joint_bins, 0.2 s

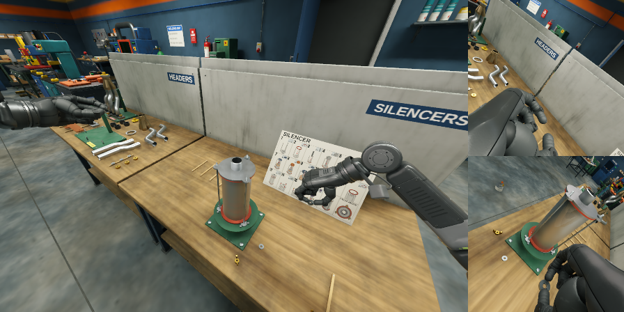R joints 43 60 -22 110 93 -85 -28, 423 -275 221, 1 0 -100, 45 90 0, 5, tips 18 32 107, 19 60 108, 6 44 65, -10 42 58, -21 41 52. L joints 61 45 -6 88 76 -72 61, 591 311 470, 32 -88 -34, -94 -34 0, 7, tips 18 -31 107, 18 -63 108, 7 -44 74, -10 -40 66, -22 -39 59. Torso joints 279. Base. Head -5 31. Camera 107 -8 628, 82 -7 -56, -9 -100 0

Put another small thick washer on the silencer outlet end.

156 112 117 138 119 115 163 0 128 128 128 128 128 128 128 128 128 127 129 127 128 128 128 128 128 128 128 128 128 128 20 128 128 128 128 128 128 128 128 128 128 128 128 128 128 128 128 128 128 128 128 128
